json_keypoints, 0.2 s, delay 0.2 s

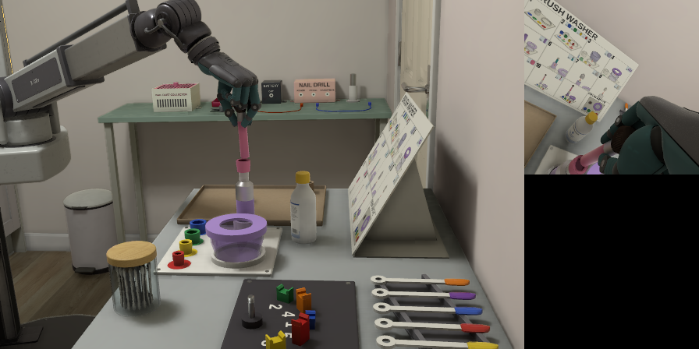R 606 -581 252, 1 0 -100, 87 -48 0, 8, tips 15 37 121, 24 61 122, 6 60 122, -8 29 64, -17 31 57. Base. Camera 495 -1719 466, 13 95 -28, 99 -14 -4
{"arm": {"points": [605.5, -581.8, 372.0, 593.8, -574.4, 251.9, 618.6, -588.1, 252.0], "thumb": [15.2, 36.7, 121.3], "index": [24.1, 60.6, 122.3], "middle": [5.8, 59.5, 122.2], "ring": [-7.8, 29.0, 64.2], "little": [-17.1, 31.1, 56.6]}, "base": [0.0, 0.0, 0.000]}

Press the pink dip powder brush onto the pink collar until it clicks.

{"arm": {"points": [606.2, -580.4, 372.3, 598.1, -575.2, 252.3, 615.6, -584.8, 252.4], "thumb": [16.5, 54.7, 113.4], "index": [22.2, 51.1, 119.6], "middle": [5.4, 50.1, 118.0], "ring": [-8.0, 29.2, 63.0], "little": [-16.7, 31.2, 57.3]}, "base": [-0.2, 0.1, 0.000]}
